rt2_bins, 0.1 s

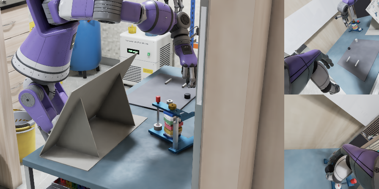R 573 -306 172, 0 -1 -100, 41 -91 0, 20, tips 15 28 124, 24 64 125, 6 63 125, -10 41 61. L 448 264 293, 0 0 -100, -70 71 0, 58, tips 14 -10 124, 23 -83 126, 6 -83 125, -10 -40 66. Base. Camera 647 -1857 798, -15 90 -40, 99 16 0

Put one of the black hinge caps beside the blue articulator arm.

0 133 111 128 129 128 129 241 128 128 128 128 127 128 128 128 128 128 128 128 128 128 128 128 128 128 100 128 128 128 128 128 128 128 128 128 128 128 128 128 128 128
